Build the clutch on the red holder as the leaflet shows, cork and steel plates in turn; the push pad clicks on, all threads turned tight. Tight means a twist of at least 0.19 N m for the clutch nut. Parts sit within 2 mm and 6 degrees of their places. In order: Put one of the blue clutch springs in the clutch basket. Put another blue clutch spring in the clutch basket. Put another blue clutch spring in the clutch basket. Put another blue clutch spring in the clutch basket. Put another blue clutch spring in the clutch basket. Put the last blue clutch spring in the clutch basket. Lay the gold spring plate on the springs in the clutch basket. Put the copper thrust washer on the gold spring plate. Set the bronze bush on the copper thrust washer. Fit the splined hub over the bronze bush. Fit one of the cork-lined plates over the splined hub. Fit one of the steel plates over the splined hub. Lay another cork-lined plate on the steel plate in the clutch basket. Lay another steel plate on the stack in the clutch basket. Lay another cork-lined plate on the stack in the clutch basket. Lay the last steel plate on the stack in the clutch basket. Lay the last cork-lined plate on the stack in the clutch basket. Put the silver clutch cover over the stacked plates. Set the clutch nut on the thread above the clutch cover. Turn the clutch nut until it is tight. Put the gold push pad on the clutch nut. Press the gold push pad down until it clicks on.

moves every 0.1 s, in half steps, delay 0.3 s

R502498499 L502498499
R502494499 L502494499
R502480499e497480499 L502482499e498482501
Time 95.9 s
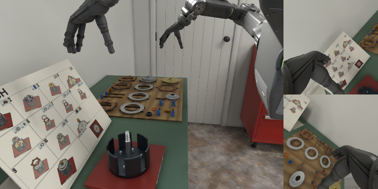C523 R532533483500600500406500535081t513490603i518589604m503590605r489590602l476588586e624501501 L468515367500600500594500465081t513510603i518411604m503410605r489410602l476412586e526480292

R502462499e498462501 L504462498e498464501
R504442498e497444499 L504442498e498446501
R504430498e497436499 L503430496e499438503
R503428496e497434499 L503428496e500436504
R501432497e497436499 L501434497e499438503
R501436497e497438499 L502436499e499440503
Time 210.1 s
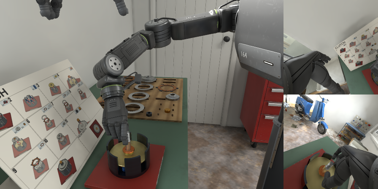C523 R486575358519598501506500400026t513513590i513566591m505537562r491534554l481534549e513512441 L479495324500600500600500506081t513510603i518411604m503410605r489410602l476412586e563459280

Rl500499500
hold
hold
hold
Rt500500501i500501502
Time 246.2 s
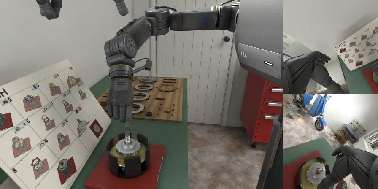C523 R487562358498600499506499400060t513490603i513589604m505536563r492534555l483533550e513503449 L479495324500600500600500506081t513510603i518411604m503410605r489410602l476412586e563459280

R468502632500544500500t500512500i500489500e529472604
R465504648500548500500t500512500i500488500e537478612
R464508655500552500500t500507500i500487500e545480611
R464512657500552498500t500505500i500494500e549484603
R466520654500552498500t500499500
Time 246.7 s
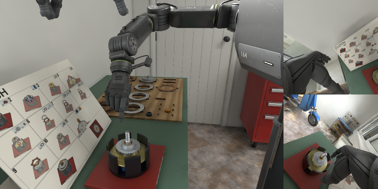C523 R483562372498600500490499401039t513505605i513577605m505536563r492534555l483533550e516500461 L479495324500600500600500506081t513510603i518411604m503410605r489410602l476412586e563459280

R464524655500552498500t500507499i500494499m500500499l500500499
R464532655502552500500t500500499i500498500m500501500l500499500
R463536653502552500500t500506500i500494500m500500499
R465542652502552500500t500499501i500501501m500500501e550510561
R465546650500552500500
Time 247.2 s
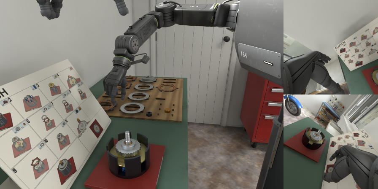C523 R475565402499600499456499410025t513513604i513566605m505536562r492534555l482533550e525497481 L479495324500600500600500506081t513510603i518411604m503410605r489410602l476412586e563459280

R465548648500552500500
R465550646500550500500t500499500
R467552644500548500500
R468550634500546500500m500500499e519520519
R475540608502538500500
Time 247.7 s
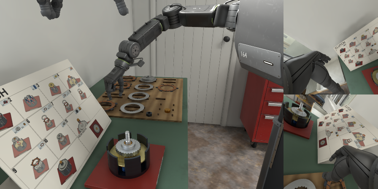C523 R467574434499600500425499433023t513515605i513564606m505537563r492534555l482532550e535500494 L479495325500600500600500506081t513510603i518411604m503410605r489410602l476412586e563459280

R481530579502528500500
R491516547
hold
hold
hold
